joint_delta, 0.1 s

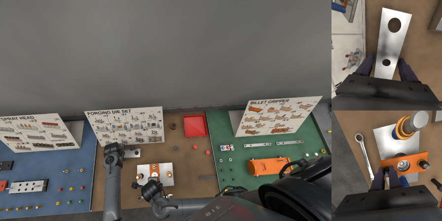R joints -13 -4 -64 82 53 -73 127, 159 71 90, 0 0 -100, 90 -44 0, 17. L joints 5 -1 -11 61 0 -67 75, 413 173 14, 0 0 -100, -89 45 0, 68. Torso joints 768. Base. Head -29 69. Camera 209 -27 995, 32 -17 -93, -48 -88 0

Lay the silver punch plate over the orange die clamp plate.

R499499501499502501502515 L502500500498500500500472 B500500500
